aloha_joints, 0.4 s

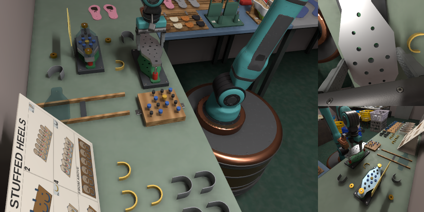R joints 9 -18 125 0 73 77, 453 -62 880, 0 0 -100, 100 6 0, 88. Camera 650 865 1512, -19 -67 -72, -98 20 7
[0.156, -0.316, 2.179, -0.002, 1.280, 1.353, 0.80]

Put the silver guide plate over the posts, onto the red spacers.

[0.155, -0.300, 2.235, -0.002, 1.208, 1.353, 0.70]
